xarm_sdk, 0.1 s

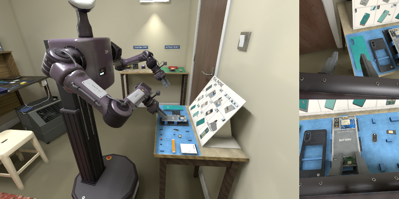R 451 106 48, 70 10 -71, 16 -99 2, 26. L 432 377 166, 63 -9 -77, -14 -99 0, 50. Base. Camera 559 -687 535, -23 88 -42, 97 24 -2
right.set_servo_cartesian([450.7, 105.9, 48.3, 178.8, -45.0, 9.9])
right.set_gripper_position(203)
left.set_servo_cartesian([432.3, 376.9, 166.3, -179.7, -39.7, -8.2])
left.set_gripper_position(384)
base.move(0.0, 0.0, 0.0)

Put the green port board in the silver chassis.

right.set_servo_cartesian([450.8, 105.8, 53.4, 178.7, -45.0, 10.0])
right.set_gripper_position(2)
left.set_servo_cartesian([432.5, 377.0, 166.3, -179.7, -39.7, -8.2])
base.move(0.0, 0.1, 0.0)
